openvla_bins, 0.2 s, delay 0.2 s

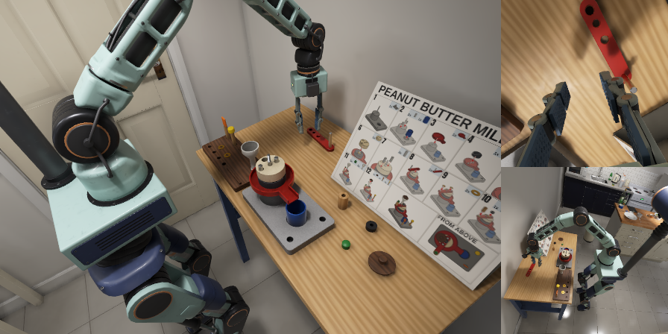R 192 -138 920, 15 74 66, 98 -20 0, 44. Base. Camera 640, -16 -73 -67

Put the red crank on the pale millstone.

138 125 144 124 117 119 81 128 128 128
